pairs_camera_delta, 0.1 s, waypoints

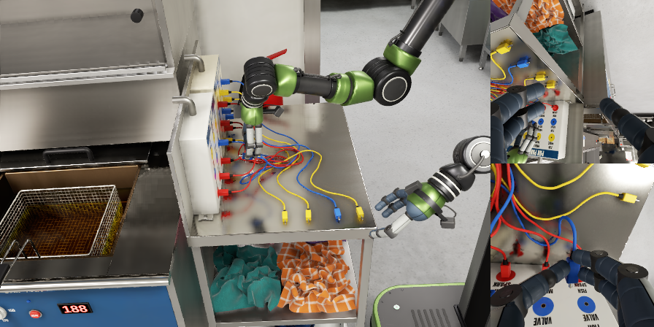R 13 -30 1278, -2 90 43, 25 42 -87, 4, tips 0 -11 143, 12 9 145, -12 12 147. L 291 123 1022, -55 44 71, -43 57 -70, 60, tips 0 39 145, 12 -38 147, -12 -38 147. Base. Camera 878, -9 -80 -60

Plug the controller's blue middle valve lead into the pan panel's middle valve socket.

R: position x=-32 y=+0 z=+30 rotation rx=+0.5 ry=+7.9 rz=+4.5 grip=-4 thumb thumb_x=+0 thumb_y=+15 thumb_z=-7 index index_x=+0 index_y=-11 index_z=-5 middle middle_x=+0 middle_y=-16 middle_z=-7 | L: position x=+0 y=+0 z=+0 rotation rx=+0.0 ry=-0.1 rz=+0.1 grip=+1 thumb thumb_x=+0 thumb_y=+1 thumb_z=+0 index index_x=+0 index_y=+0 index_z=+0 middle middle_x=+0 middle_y=-1 middle_z=+0 | base forward=+0 left=+1 turn_left=+0.0
